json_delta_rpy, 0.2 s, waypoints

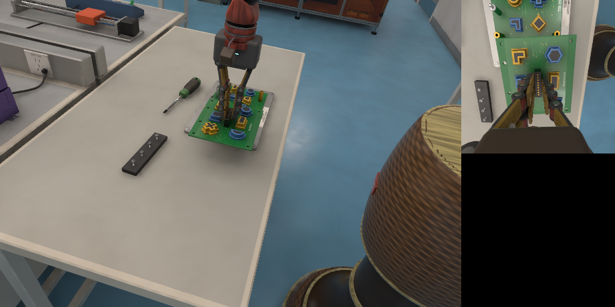R 575 61 116, 0 0 -100, -98 -21 0, 12. Camera 335 660 531, 27 -71 -65, -90 -43 11

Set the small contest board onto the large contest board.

{"arm": {"position": {"x": 16.9, "y": -52.4, "z": 1.3}, "rotation": {"roll": 0.0, "pitch": 0.0, "yaw": -0.5}, "grip": 0.00}}
